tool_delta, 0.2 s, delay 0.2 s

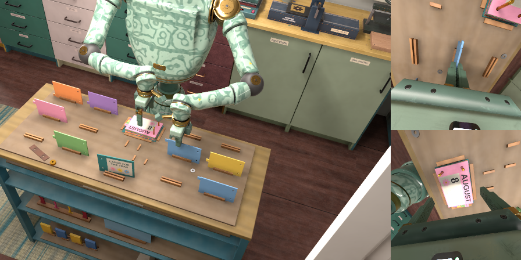R -114 1058 1100, 0 100 1, -31 1 -95, 110. L 34 1064 953, 1 100 0, 30 0 95, 3. Base. Camera 1166, 7 72 69, 100 -10 0

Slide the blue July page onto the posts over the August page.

R500500500 L500500470500500500497 B500500500
